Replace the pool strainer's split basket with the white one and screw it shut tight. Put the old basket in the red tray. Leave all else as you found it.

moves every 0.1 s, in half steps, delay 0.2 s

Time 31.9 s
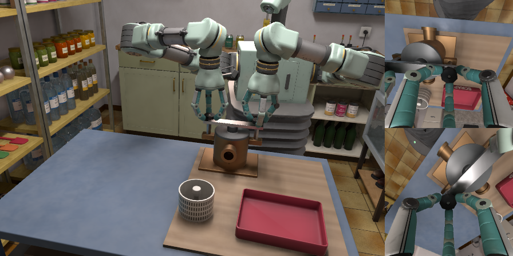C526 R516596472505600499499499400032t500474647i520512647m480512646e456548511 L553596465496600501593504536032t500525646i520489645m478489646e623555465

R503498503507640499500t500496500m493503500 L503498503493640501500t500505501m496496501e503480506
R503498503507648499500m497502500 L503498503493648501500i504498501
R503496503507650499500 L503498503493648501500m499499500
R501498501506650500500e500510494 L503496503494650500500
R503498503507650499500 L503496503494650500500
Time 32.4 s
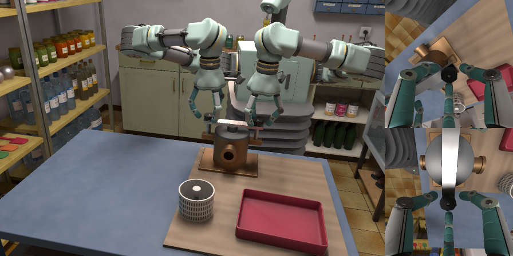C526 R516596472505600499430503429050t500467646i528516647m472516646e456550510 L553596465496600501592504461047t500532646i527485646m472484647e624551466

R503498503507648499500 L503498503494650500500
R503496503507648499500 L503498503494650503500
R503496503506648500500 L503498503494648503500
R501498501506650500500 L503496503494648503500
R504498502506650500500 L503498503493648501500e498490504
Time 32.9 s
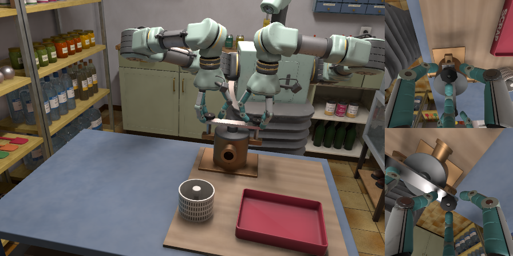C526 R516596472505600500403505522050t500467646i529517647m472517646e456552509 L553596465496600501515502401049t500532646i528484646m472484647e625546468

R503498503507650499500 L501496501493650501500
R503496503507650499500 L501498501493650501500
R503496503507650499500 L501498501494650500500
R501498501506650500500 L503498503496650501500
R503498503506650500500 L503498503496650501500
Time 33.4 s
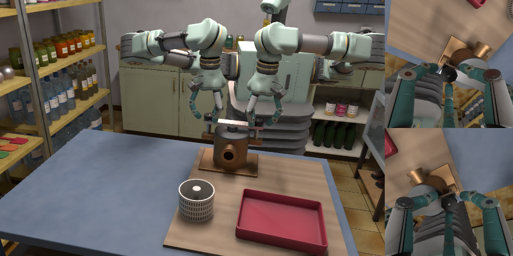C526 R516596472505600500467502595050t500467646i529517647m472517646e456555508 L553596465496600501424497434049t500532646i528484646m472484647e625543469

R503498503506648500500e502512493 L503496503494650503500
R503498503507648499500 L503496503494650503500
R503496503507648499500 L503496503493648501500
R501496501507650499500 L503498503493648501500
R501496501506650500500 L501498501493648501500
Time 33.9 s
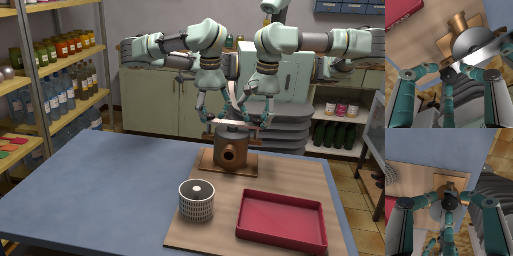C526 R516596472504600499570497571050t500467646i529517647m472517646e456559506 L553596465496600501408496539049t500532646i528484646m472484647e625540471

R501498501507650499500 L503498503496650501500
R504498502506650500500 L503498500496650501500e499502499
R504498502507650499500 L504498502496650501500
R503498503507650499500 L503498503493650501500
R503498503507648499500 L503498503493650501500
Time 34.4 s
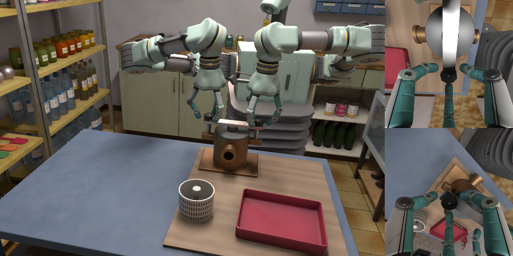C526 R516596472504600499599496487050t500467646i529517647m472517646e457562504 L553596465496600501474498597049t500532646i528484646m472484647e625539471

R503498503504624499500 L503498503494626503500
R503498503503582500500 L503498503497582500500
hold
hold
hold
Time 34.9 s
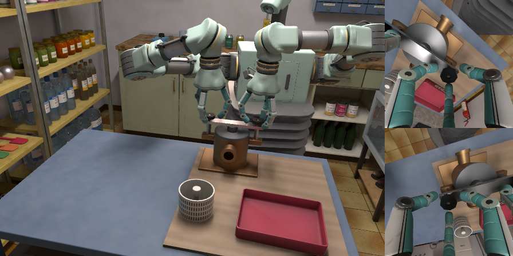C526 R516596472504600499548497412050t500467646i529517647m472517646e458566502 L553596465496600501563502577049t500532646i528484646m472484647e625538472

hold
R503496503500496500500t500503501i496498500m502498501 L500496503500496500500t500496500i497501500m504502500
R503496503500490500500t500511501i489494500m509494501 L500496503500492500500t500488500i490505500m511506500
R503496503500486500500t500512500i489494500m510494500 L500496503501486501500t500488500i490505500
R501496501499482501500t500513500i489494500m511494500 L503498503501482501500t500489500i490506500m510506500
